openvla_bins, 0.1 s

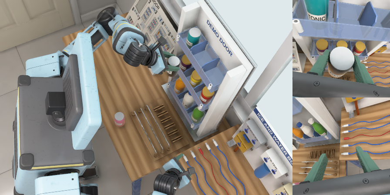R 167 279 1433, 46 -22 86, 60 79 -13, 65. L 113 -142 1385, 74 8 67, 27 87 -40, 51. Base. Camera 1712, 4 -43 -90

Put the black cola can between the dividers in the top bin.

128 128 128 128 128 128 151 136 125 111 128 128 126 96 128 128 128
